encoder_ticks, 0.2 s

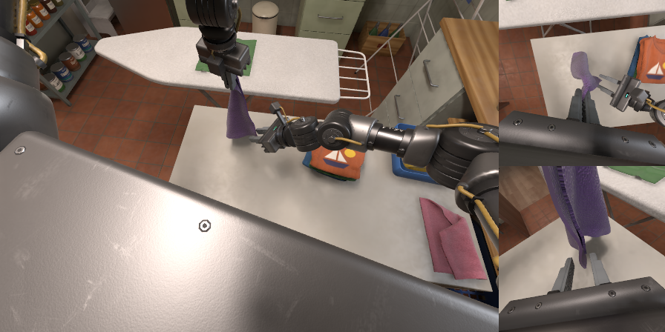R joints 68 7 -106 86 -19 -15 -104, 501 149 921, 19 72 -67, 97 -25 0, 30. L joints 115 33 -118 116 -67 5 165, 507 232 1111, 14 -2 -99, -11 -99 0, 3. Torso joints 855. Base. Camera 108 22 1529, 41 16 -90, 36 -93 0
2825,2127,845,3022,1827,1876,869,30,3355,2420,710,3370,1291,2108,3925,3,855,0,0,2048

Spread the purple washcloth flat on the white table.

2825,2127,845,3022,1827,1876,869,22,3356,2420,710,3370,1291,2108,3926,0,855,0,0,2048
